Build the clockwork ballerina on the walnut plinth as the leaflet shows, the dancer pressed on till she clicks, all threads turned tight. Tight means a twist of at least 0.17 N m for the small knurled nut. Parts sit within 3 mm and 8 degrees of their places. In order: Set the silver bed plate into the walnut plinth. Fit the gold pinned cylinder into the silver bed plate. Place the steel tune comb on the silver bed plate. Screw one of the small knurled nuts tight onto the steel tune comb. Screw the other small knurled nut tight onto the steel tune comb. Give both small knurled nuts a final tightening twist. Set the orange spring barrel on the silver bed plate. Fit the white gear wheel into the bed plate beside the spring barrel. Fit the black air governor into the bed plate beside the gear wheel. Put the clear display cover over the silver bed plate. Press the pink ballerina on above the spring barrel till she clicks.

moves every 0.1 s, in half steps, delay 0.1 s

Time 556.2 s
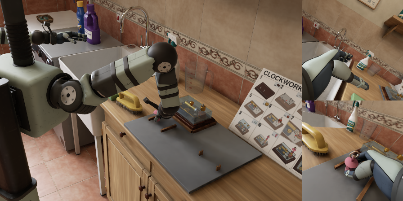C530 R513677519459585533557496582014t512524605i520551606m505552605r491535547e509578451 L416622606593516466466499406081t513510603i518411604m503411605r489410602e304601560

R553422498500542500500e444430523
R571436499500548500500e444438558
R581456504500550500500e459460558
R586470504500550500500
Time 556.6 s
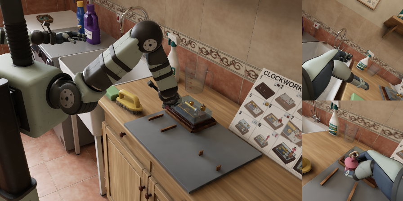C530 R524661519471585543579496561015t513524605i520551606m506552605r491536547e498563455 L415622606593515466466499406081t513510603i518411604m503411605r489410602e304601560

R591474502500550500500
R592476499500548500500t501511497i499494498
R591476502500546500500
R583480503499540498500
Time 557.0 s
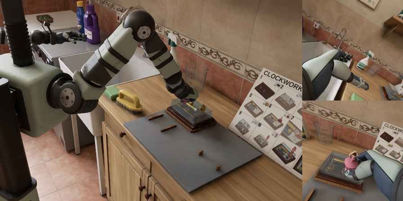C530 R544655521488586550596497529015t513524605i520551606m506552605r491536547e493560463 L416622606593516466466499406081t513510603i518411604m503411605r489410602e304601560

R572488503499532498500
R552500500500522500500
R530514499500512500500
R512516497
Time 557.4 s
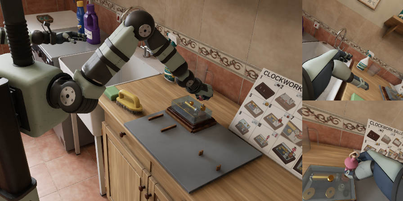C530 R560653522500586551600496506014t512524605i520551606m506552606r491536547e494562470 L415622606593516467466499406081t513510603i518411604m503411605r489410602e304601560

R503510497
hold
hold
hold
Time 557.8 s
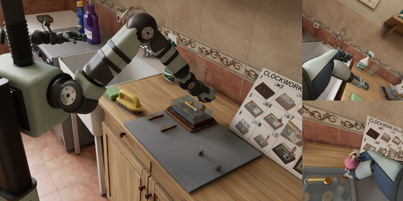C530 R562656522501586551600496504014t512524605i520551606m506552606r491536547e495564471 L415622606593516466466499406081t513510603i518411604m503411605r489410602e304601560

hold
R503508497503502501500
R506516498506502504500
R504518498
R501516497
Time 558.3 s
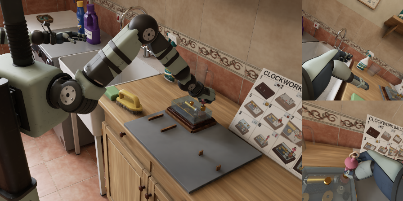C530 R562657522501585553600497503014t512524605i520551606m506552606r491536547e497565471 L415622606593515466466499406081t513510603i518411604m503411605r489410602e304601560

hold
hold
R497498499
hold
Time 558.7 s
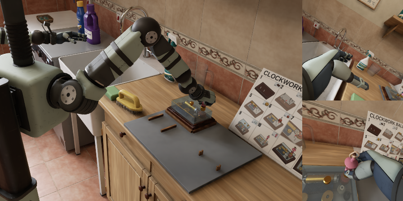C530 R563660522500585553600498503014t512524605i520551606m506552606r491536547e498567471 L416622606593516466466499406081t513510603i518411604m503411605r489410602e304601560

hold
R499500498t503513496i498493498m499495498
R499502498t503520493i498490497m499492497
R499504498t504524491i498488496m499490496
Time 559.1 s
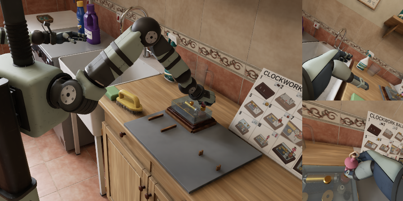C530 R562660522500585553600498503014t513525605i520551606m505552605r491536547e498567471 L415622606593516466466499406081t513510603i518411604m503411605r489410602e304601560

R499504498i498487495
R499506498t503524491m500490496
R499508498
R499510498
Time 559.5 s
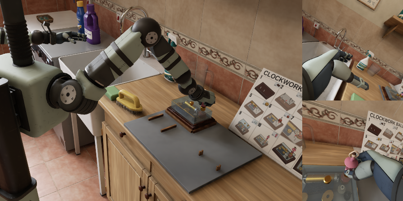C530 R562660522501584554600497503013t513525605i521550605m505551605r491536547e499567471 L415622606593515466466499406081t513510603i518411604m503411605r489410602e304601560

R499510498
R499510498
R499512498
hold
